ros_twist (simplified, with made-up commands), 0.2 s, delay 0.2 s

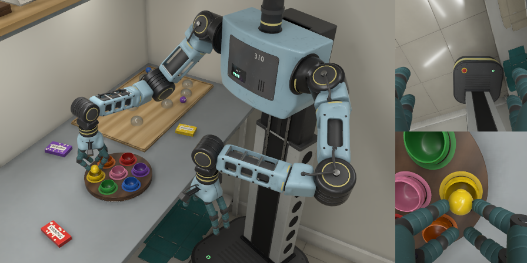R 514 -309 67, -2 -3 -100, 89 -46 0, 23, tips 18 -20 131, 19 19 131, -19 11 129, -19 -10 129. L 410 150 135, 0 0 -100, 0 -100 0, 112, tips 19 66 131, 19 -66 131, -19 -66 131, -19 66 131. Base. Camera 986 787 1051, -52 -61 -59, -77 64 2

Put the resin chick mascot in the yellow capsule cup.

right_twist: {linear: {x: 0.004, y: 0.010, z: -0.002}, angular: {x: -0.58, y: 0.30, z: 0.00}}
right_gripper: {position: 0.008}
right_thumb: {thumb_x: 0.000, thumb_y: 0.000, thumb_z: 0.000}
right_index: {index_x: 0.000, index_y: 0.000, index_z: 0.000}
right_middle: {middle_x: 0.000, middle_y: 0.000, middle_z: 0.000}
right_ring: {ring_x: 0.000, ring_y: 0.000, ring_z: 0.000}
left_twist: {linear: {x: 0.000, y: 0.002, z: 0.000}, angular: {x: 0.00, y: 0.00, z: 0.00}}
left_gripper: {position: 0.112}
left_thumb: {thumb_x: 0.000, thumb_y: 0.000, thumb_z: 0.000}
left_index: {index_x: 0.000, index_y: 0.000, index_z: 0.000}
left_middle: {middle_x: 0.000, middle_y: 0.000, middle_z: 0.000}
left_ring: {ring_x: 0.000, ring_y: 0.000, ring_z: 0.000}
cmd_vel: {linear: {x: 0.000, y: 0.000}, angular: {z: 0.00}}
